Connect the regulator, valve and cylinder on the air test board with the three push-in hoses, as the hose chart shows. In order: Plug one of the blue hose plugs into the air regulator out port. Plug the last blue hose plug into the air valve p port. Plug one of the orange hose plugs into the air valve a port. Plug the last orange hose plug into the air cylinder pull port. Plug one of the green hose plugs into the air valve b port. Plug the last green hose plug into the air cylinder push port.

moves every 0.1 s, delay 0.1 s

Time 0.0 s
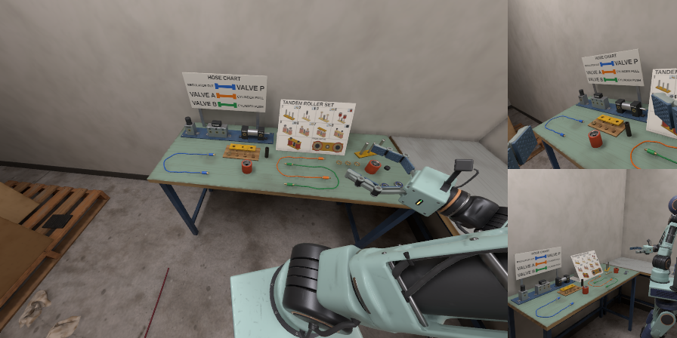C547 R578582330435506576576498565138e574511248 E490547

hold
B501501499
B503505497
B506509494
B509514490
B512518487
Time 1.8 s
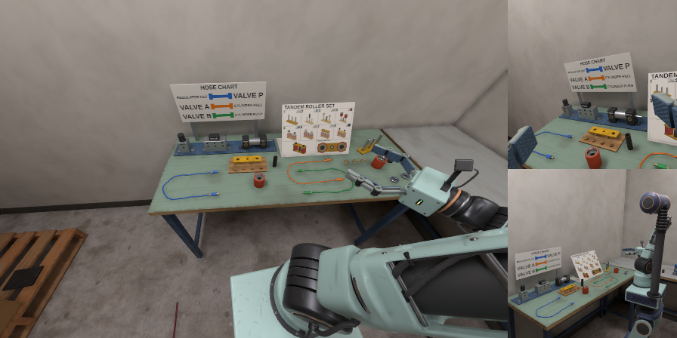C547 R578582330435506576576498565138e574511248 E490547

B520531479
B518528481
B516524483
B514520485
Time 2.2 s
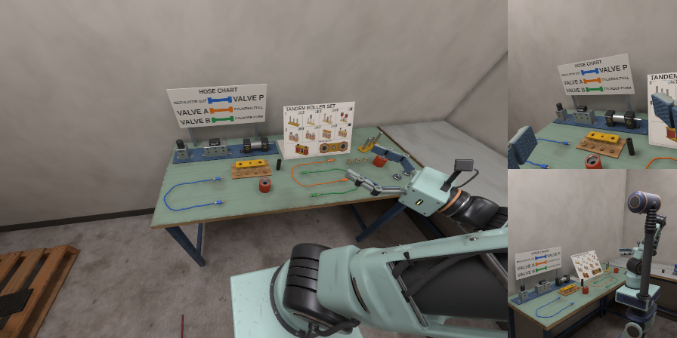C547 R578582330435506576576498565138e574511248 E490547

B511516488
B508512492
B505508495
hold
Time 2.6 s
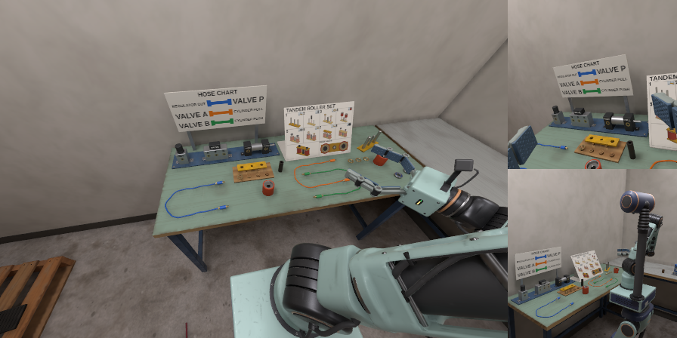C547 R578582330435506576576498565138e574511248 E490547

hold
hold
E509499
E532497
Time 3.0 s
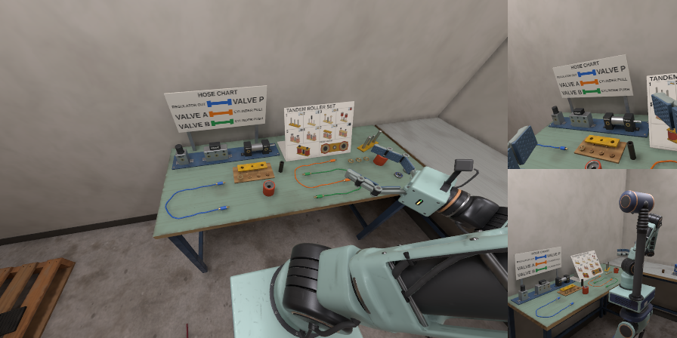C547 R578582330435506576576498565138e574511248 E490547

E562494
E584491
E585491
E564493
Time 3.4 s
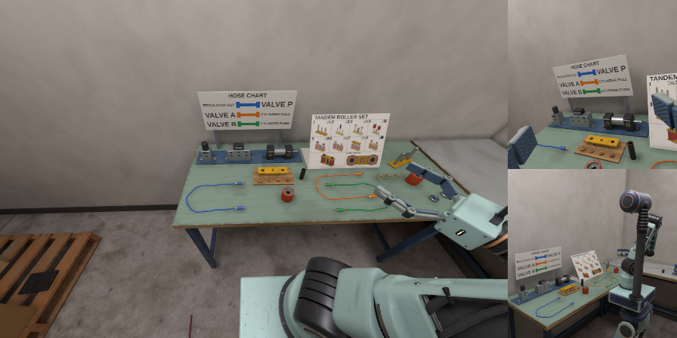C546 R598583312452506588588498548138e577512232 E501546

hold
hold
hold
hold
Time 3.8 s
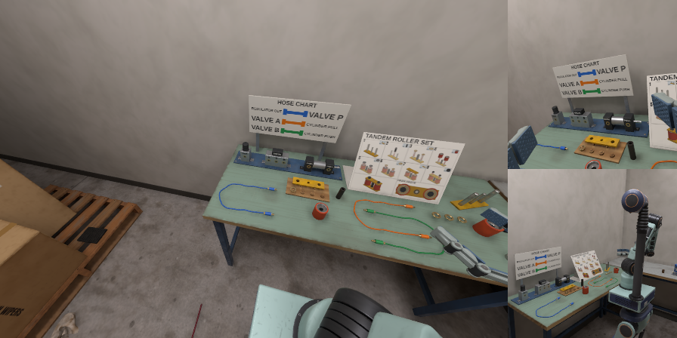C545 R615584289472506596596498528138e577513216 E514545

hold
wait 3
R499501501500499499500
R497501503500497499500
R496502505500495498500
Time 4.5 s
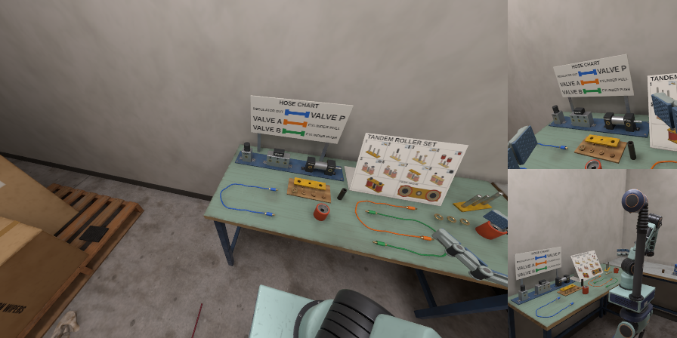C545 R615584289472507596596497529138e577513215 E514545

R494503506499494497500
R493504507499492495500
R491505509500490494500e511503506
R490507510500488494500e514504508
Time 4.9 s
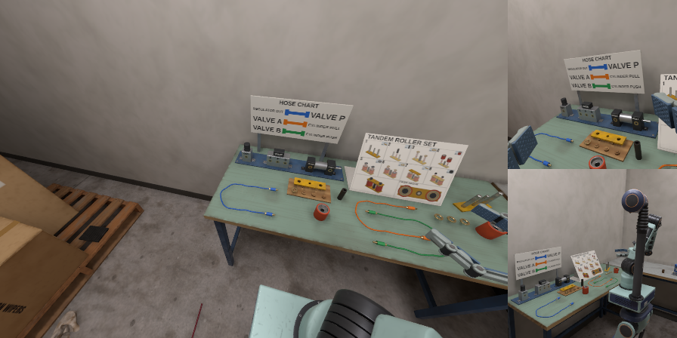C545 R612585292462509592592492539138e580514216 E514545

R488508511499486493500e514505509
R487509511499485492500e515506510
R486511511500483491500e516506512
R485513512501481490500e518507514
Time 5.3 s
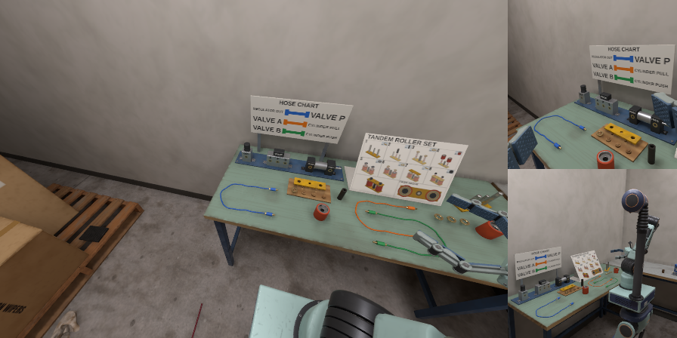C545 R607589296444515582580483557138e586516220 E514545

R485514513501480490500e519508516
R485514513501479490500e518508519
R485516512502478489500e518509522
R484518513502476488500e518510526
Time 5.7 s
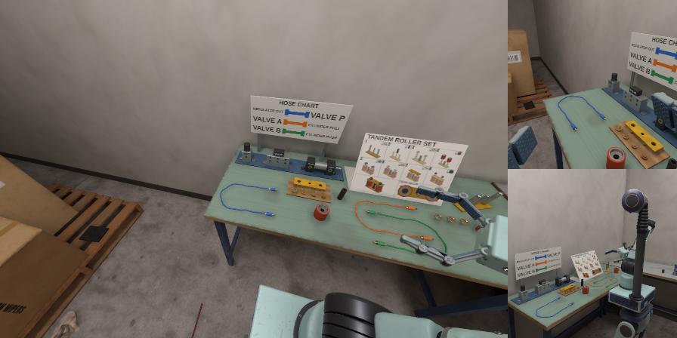C545 R600595302425523561555471578138e594519227 E514545

R485519513503475489500e518510529
R486521514504474488500e517511532
R487523515504473488500e515512535
R488523515504473488500e512513538
